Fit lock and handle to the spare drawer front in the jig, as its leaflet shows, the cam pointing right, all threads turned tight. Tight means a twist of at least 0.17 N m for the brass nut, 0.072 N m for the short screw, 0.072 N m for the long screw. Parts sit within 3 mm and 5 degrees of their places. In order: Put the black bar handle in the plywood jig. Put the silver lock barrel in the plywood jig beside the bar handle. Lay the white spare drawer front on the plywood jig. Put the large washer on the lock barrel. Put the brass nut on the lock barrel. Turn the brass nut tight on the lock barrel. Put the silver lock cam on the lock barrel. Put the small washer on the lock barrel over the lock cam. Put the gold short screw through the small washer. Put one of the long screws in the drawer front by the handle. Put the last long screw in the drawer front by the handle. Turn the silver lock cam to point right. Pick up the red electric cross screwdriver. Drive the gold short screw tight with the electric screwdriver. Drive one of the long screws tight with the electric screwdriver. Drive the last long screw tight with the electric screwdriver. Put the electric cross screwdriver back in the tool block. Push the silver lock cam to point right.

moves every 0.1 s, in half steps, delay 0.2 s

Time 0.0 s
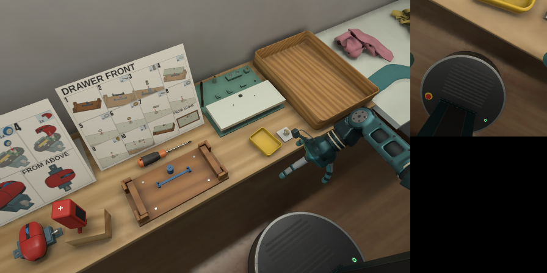C558 R587703340486599505589511545148t500416653i573542653m427542653e622621286

hold
R500496500t500506500i495497500m505497500
R500488500t500512500i490494500m510494500
R498462501t500511500i490494500m510494500
R498428504500498500500t500509500i491495500m509495500
R496404511506482501500t500506500i491495500m509495500
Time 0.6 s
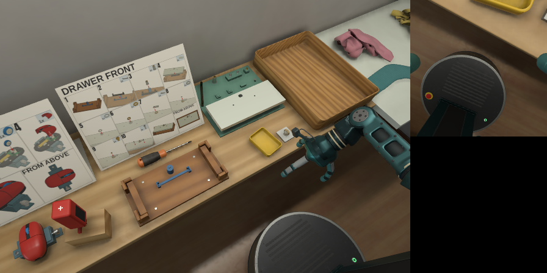C558 R587702340486599505589511545138t500422653i567539653m433539653e623620286

R490394520514458499500t500505500i491495500m509495500
R484406529526442498500t500505500i491495500m509495500
R482426536538436497500t500507500i491495500m509495500
R482450533544436495500t500508500i490494500m510494500
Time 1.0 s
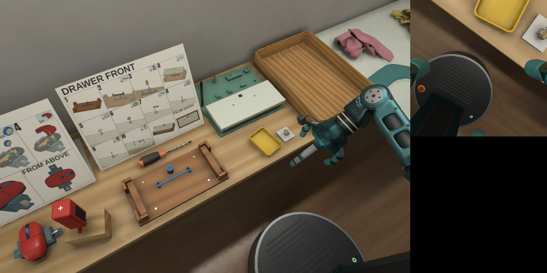C558 R586681343485598510578506562111t500433653i554531653m446531653e623620284

R484466529546438495500t500508500i490494500m510494500
R487480522547438493500t500508500i490494500m510494500
R490488520544436489500t500508500i490494500m510494500
R490492520541434482500t500508500i489494500m511494500
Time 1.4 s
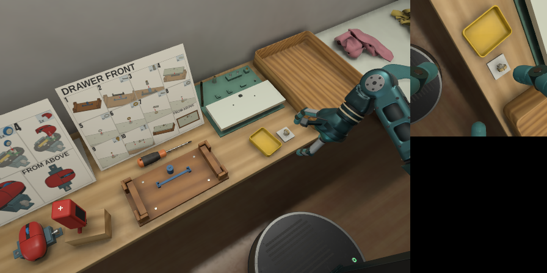C558 R582671351478592532543479588087t500443653i543525653m457525653e623620286

R490494520539432479500t500509500i489494500m511494500
R488496521534432475500t500512500i495497500m505497500
R490498520531434472500t500512500i495497500m505497500
R489498518529434469500t500513500
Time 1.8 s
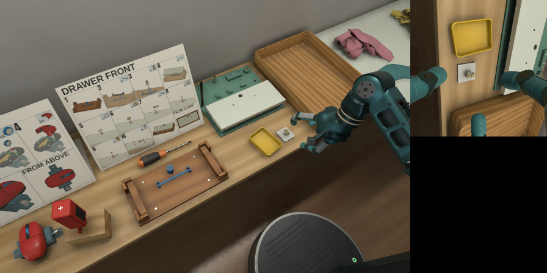C558 R581669355472585545500453588064t500452653i532518653m468518653e625620285

R489498518527434465500t500504499i493496498m507496498
R488498521524434462500t500510496i486492494m514492494
R488500524520434460500t500504499i498499499m502499499
R486502525519436458500t500501501i505503502m495503502
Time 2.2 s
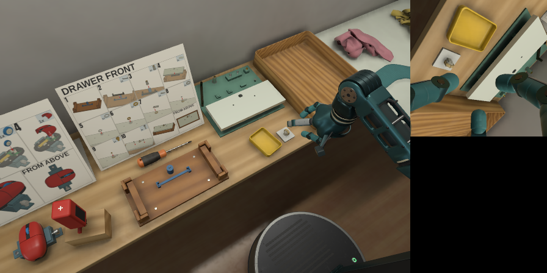C558 R578669359467582548450442565046t500466653i526515653m474515653e624621288

R486504528521436457500
R484506529526436461500
R484506532529436466500
R483508535529444471500
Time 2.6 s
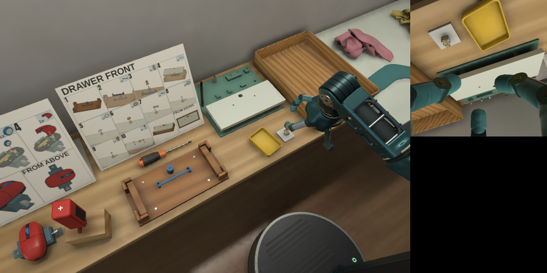C558 R575670365471585545410460517044t500469652i526515652m474515652e621621293

R482510536524458479500
R486508528518474487500
R492504513
hold
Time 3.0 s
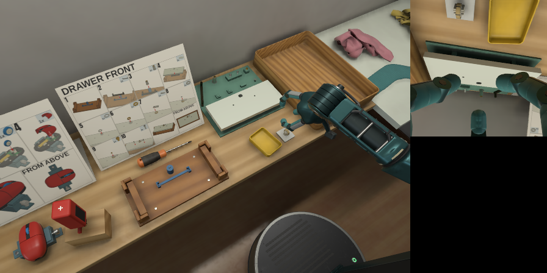C558 R572671373469582549405478476045t500469653i527515653m473515653e620621294

hold
hold
R504498495
R507498492500502503500
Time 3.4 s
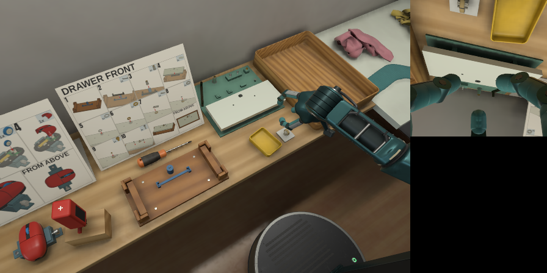C558 R571672374469581550406480474045t500469653i527515653m473515653e620621294

R508500491
R507502492498502501500
R504500495500502500500
R500500497
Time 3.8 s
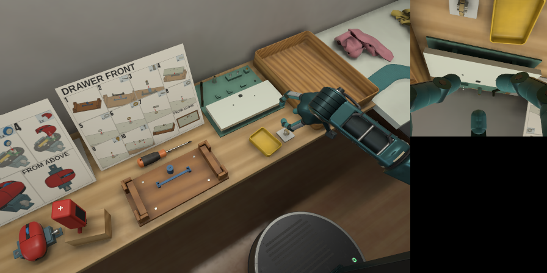C558 R572671372469581550406479475045t500469653i527515653m473515653e621621293

hold
hold
B500500501
B500500507
B501500519
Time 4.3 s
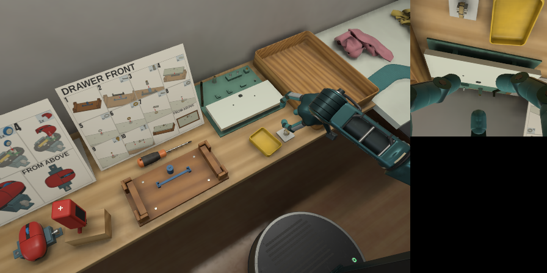C558 R573671371469581550405479475045t500469653i527515653m473515653e621621293

B502500534
B503500547
R497500499 B503500558
B503500567
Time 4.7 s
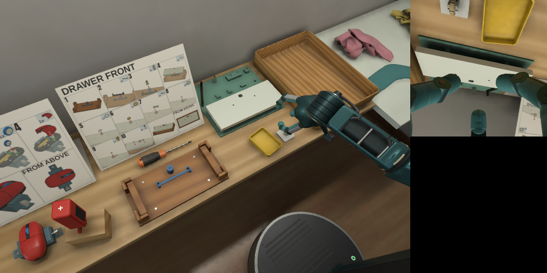C558 R568671369467581549407479471045t500469653i527515653m473515653e620621292

R499500498 B504500573
B504500577
B504500577
B504500575
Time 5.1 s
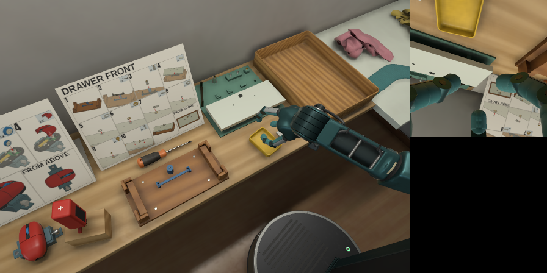C558 R550671356458581542414479454045t500469653i527515653m473515653e617621291

B504500570
B503500563
B503500553
B502500542
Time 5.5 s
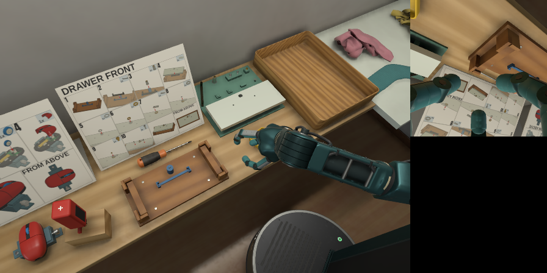C558 R534672338450581532426479436045t500469653i527515653m473515653e613621289

B502500528
R500500502 B501500514
B505500501
R500500502 B514500492
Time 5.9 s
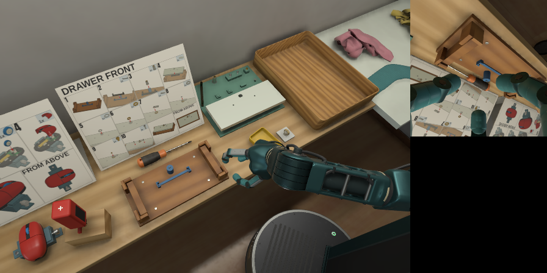C558 R526672325447581525435479427045t500469653i527515653m473515653e611621287

R500500502 B528500486
B541499481
B552499476
B560499473
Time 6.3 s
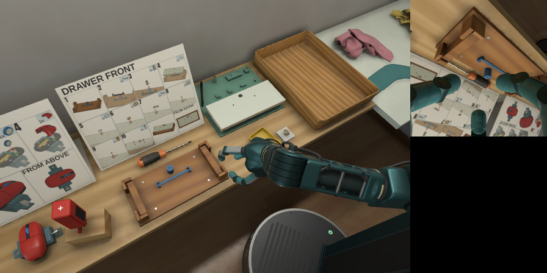C558 R523671329446580526434479428045t500469653i527515653m473515653e606621290

B564499472
R500500502 B565498469
B563498470
B557499474
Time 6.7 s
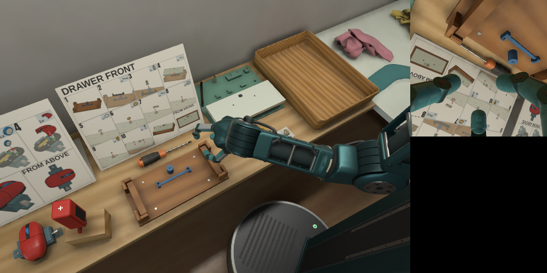C558 R504672348449581529429479433045t500469653i527515653m473515653e585621302

B549499479
B538499482
B525500488
B511500496
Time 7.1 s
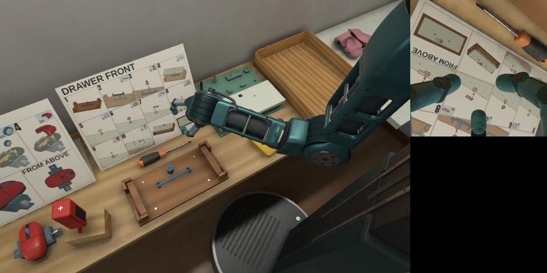C558 R488672369452581533423479439045t500469653i527515653m473515653e565621316

hold
hold
hold
hold
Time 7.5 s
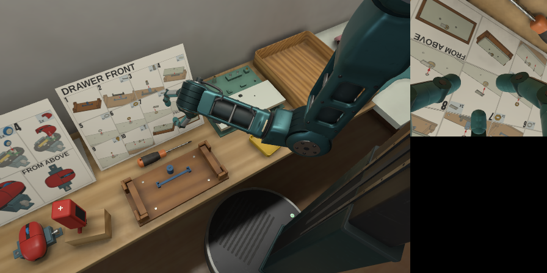C558 R484672374452581534422479441045t500469653i527515653m473515653e560621320

hold
hold
hold
hold
